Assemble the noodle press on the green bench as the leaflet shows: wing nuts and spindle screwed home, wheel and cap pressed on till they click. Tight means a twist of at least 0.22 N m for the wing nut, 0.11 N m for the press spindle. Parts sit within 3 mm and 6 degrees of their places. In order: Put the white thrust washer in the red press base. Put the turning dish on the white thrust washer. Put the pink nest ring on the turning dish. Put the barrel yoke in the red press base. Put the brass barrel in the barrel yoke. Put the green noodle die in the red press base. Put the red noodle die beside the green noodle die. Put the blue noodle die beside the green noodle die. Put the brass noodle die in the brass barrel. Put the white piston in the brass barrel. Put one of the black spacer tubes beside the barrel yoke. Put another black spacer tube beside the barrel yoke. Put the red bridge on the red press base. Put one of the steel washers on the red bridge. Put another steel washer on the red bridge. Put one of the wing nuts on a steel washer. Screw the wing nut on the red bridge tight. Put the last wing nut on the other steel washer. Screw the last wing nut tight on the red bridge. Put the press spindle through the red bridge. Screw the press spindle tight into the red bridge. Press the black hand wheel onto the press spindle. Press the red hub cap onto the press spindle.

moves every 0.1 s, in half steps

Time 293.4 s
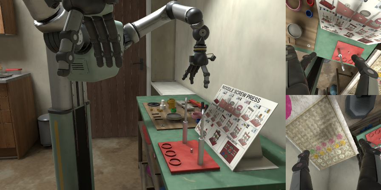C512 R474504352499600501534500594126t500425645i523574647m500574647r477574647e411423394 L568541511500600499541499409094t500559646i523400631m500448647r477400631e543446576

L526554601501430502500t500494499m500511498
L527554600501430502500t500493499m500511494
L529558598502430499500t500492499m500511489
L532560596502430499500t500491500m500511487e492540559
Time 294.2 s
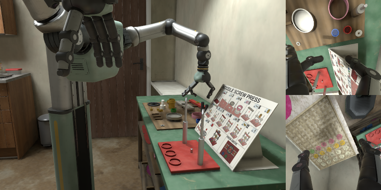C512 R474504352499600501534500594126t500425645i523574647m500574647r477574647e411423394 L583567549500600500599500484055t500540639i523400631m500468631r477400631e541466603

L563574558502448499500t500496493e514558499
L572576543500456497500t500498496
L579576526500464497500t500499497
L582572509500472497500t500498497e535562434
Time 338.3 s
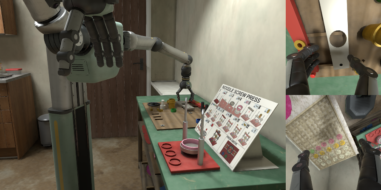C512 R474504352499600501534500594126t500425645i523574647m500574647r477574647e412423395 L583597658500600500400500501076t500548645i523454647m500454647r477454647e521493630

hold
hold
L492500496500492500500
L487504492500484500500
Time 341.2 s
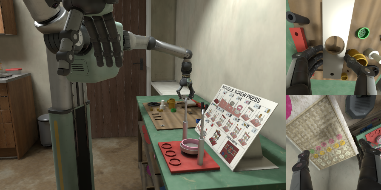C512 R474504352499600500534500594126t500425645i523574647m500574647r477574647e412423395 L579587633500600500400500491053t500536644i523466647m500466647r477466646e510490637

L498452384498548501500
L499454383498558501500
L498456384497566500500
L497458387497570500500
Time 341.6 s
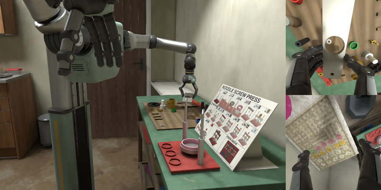C512 R474504352499600500534500594126t500425645i523574647m500574647r477574647e412423395 L579578608500600500406500534053t500536644i523466647m500466647r477466646e514488635

L496458388498574501500e542478469
L495460394498574501500e547468462
L496464398498576501500e547462460
L493468400498576501500e546456455
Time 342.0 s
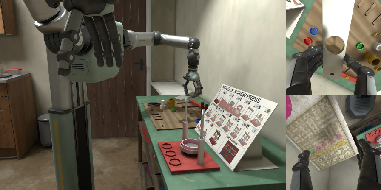C512 R474504352499600500534500594126t500425645i523574647m500574647r477574647e412423395 L579570584500600501439500580053t500536644i523466647m500466647r477466646e523482628

L492466403498574501500e546456451
L491466404498574501500e543460450
L491468404498576501500e544466445
L489470406498576501500e540458440
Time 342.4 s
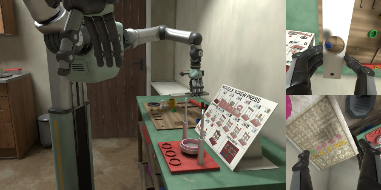C512 R474504352499600501534500594126t500425645i523574647m500574647r477574647e412423395 L577563563500600501493499600053t500536644i523466647m500466647r477466646e533473617

L489470403498576501500e538452434
L489470403498574501500e537458430
L487472400498574501500e536468425
L485472396498574501500e533468418
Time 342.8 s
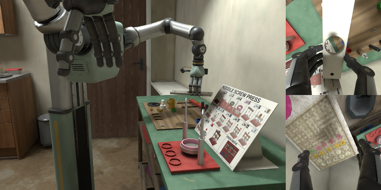C512 R474504352499600501534500594126t500425645i523574647m500574647r477574647e412423395 L575558541500600500549500587053t500536644i523466647m500466647r477466646e541464602

L481470392498574501500e530466410
L480470387498572501500e525468404
L479470383498568501500e521472399
L481472384500560500500e516476395
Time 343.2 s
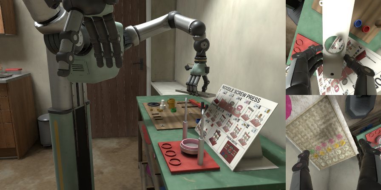C512 R474504352499600501534500594126t500425645i523574647m500574647r477574647e412423395 L571552516500600500588500548053t500536644i523466647m500466647r477466646e546457582

L479472383500552500500e510478390
L476474385500542500500e503482390
L476474385499532498500e495484391
L478478394499520498500e491490399
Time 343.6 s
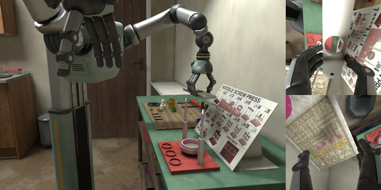C512 R474504352499600501534500594126t500425645i523574647m500574647r477574647e412423395 L566547489500600500599500517053t500536644i523466647m500466647r477466646e547453558

L480480407498510501500e487496410
L484484425e487500422
L488488444e488502437
L491494464i500518495m500518496
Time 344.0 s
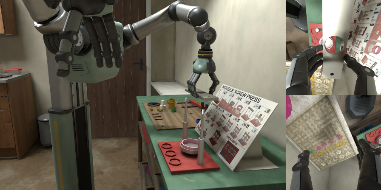C512 R474504352499600501534500594126t500425645i523574647m500574647r477574647e412423395 L562544471499600500599501512053t500536644i523466647m500466647r477466646e544452542

L492496479
L497496492
hold
hold
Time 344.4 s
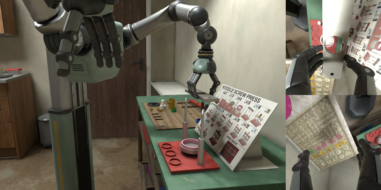C512 R474504352499600501534500594126t500425645i523574647m500574647r477574647e411423395 L562544468499600499599501512053t500536644i523466647m500466647r477466646e544453539

L497496502502500499500
L497496502
hold
hold
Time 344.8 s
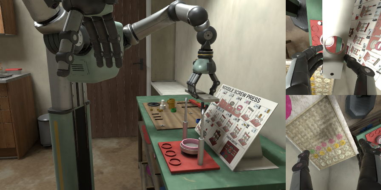C512 R474504352499600501534500594126t500425645i523574647m500574647r477574647e412423395 L562544468500600500599500512053t500536644i523466647m500466647r477466646e543452538

hold
L499496506
L499496508
hold
hold
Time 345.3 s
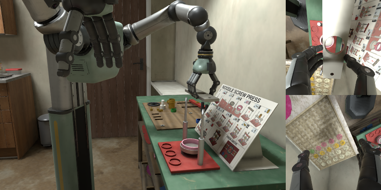C512 R474504352499600501534500594126t500425645i523574647m500574647r477574647e412423395 L562544469500600500599500512053t500536644i523466647m500466647r477466646e544452539

L487498490
L478502474503500500500
L471504464e484500455
L467504460503502500500e476490451
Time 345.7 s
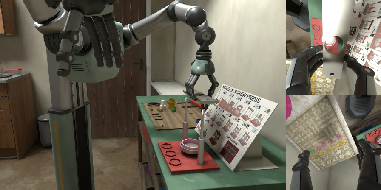C512 R474504352499600501534500594126t500425645i523574647m500574647r477574647e412423395 L558545464499600501599500512053t500536644i523466647m500466647r477466646e542453534

L469502466e478494454
L475500474501500502500e484500465
L484500485
L491498492
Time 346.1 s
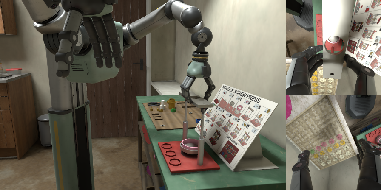C512 R474504352499600501534500594126t500425645i523574647m500574647r477574647e412423395 L553546457499600502599501511053t500536644i523466647m500466647r477466646e538452526

hold
hold
hold
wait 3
L497500502
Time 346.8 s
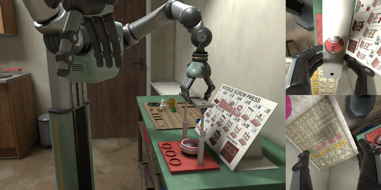C512 R474504352499600501534500594126t500425645i523574647m500574647r477574647e412423395 L552547456498600502599501511053t500536644i523466647m500466647r477466646e538452526

L496504501503500500500
L496508501
L498508501
L500508503
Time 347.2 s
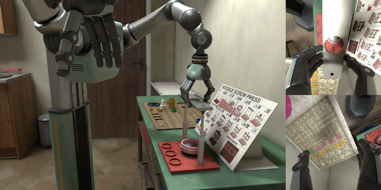C512 R474504352499600501534500594126t500425645i523574647m500574647r477574647e412423395 L552549456498600503599502511053t500536644i523466647m500466647r477466646e538453524

L498508504
hold
hold
hold
hold
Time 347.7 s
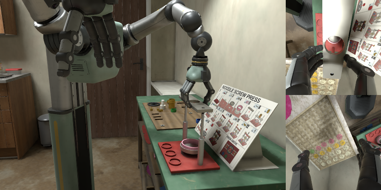C512 R474504352499600501534500594126t500425645i523574647m500574647r477574647e412423395 L552550456498600503599501512053t500536644i523466647m500466647r477466646e539454524

L498514504
L498532504
L498542504
L498546504
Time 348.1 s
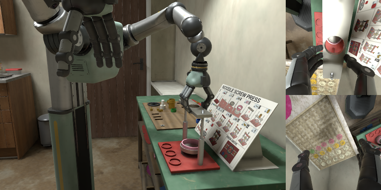C512 R474504352499600501534500594126t500425645i523574647m500574647r477574647e412423395 L552557456498600503599502512053t500536644i523466647m500466647r477466646e540458524

L498546504
L498546504
L498544504
L498546504499500498500t500477495i500514497m500514497r500513498
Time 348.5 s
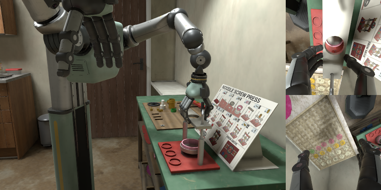C512 R474504352499600501534500594126t500425645i523574647m500574647r477574647e411423395 L552568456498600503599502512053t500536644i523466647m500466647r477466646e542465522

L498546504t500492499i500505499m500505499r500504499
L498540504t500501500i500499500m500499500r500499500
L498526504
L498516504i500499500m500499500r500499500
